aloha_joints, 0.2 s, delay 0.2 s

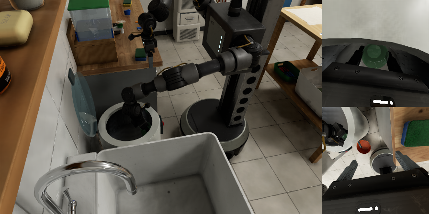R joints 137 -16 -135 79 -35 54 -166, 525 52 376, 0 0 -100, 0 -100 0, 110. L joints 85 9 -135 39 -67 46 -35, 594 258 53, -31 -12 -94, -35 94 0, 62. Torso joints 530. Camera 665 1073 1050, -14 -69 -71, -98 20 -1
[1.485, 0.159, -2.348, 0.686, -1.163, 0.811, -0.614, 0.57, 2.388, -0.281, -2.360, 1.386, -0.608, 0.935, -2.892, 1.00, 0.530]

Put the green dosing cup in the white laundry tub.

[1.608, 0.160, -2.393, 0.683, -1.246, 0.926, -0.605, 0.54, 2.388, -0.281, -2.360, 1.386, -0.608, 0.935, -2.891, 1.00, 0.530]
